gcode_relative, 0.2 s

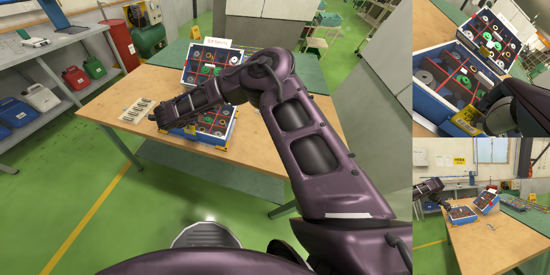R 525 74 96, 12 -5 -99, 91 -40 13, 0, tips 13 33 104, 20 43 106, 5 44 105, -9 36 47, -18 35 43. Base. Head 0 52. Camera 127 -1 527, 62 0 -79, 0 -100 0

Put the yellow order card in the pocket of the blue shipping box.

M100 (thumb) -2.6 -10.7 4.1
M100 (index) 1.6 4.3 2.5
M100 (middle) 0.5 4.4 2.3
